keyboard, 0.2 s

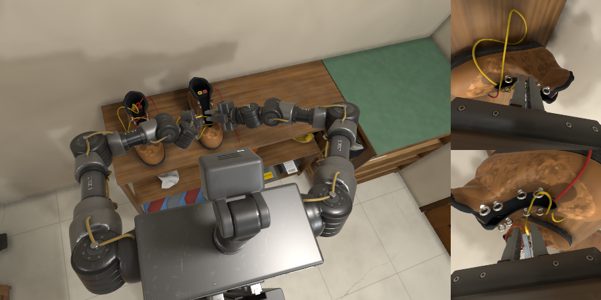R 42 1045 647, -74 59 32, 27 70 -66, 18. L -19 1056 636, 13 67 74, -25 -70 67, 4. Base. Camera 1196, 9 90 43, 99 -10 0

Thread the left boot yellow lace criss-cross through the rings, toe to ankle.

R> a4 r4 s2 k1 e1 l2 L> d3 r2 s1 k1 l1 x4
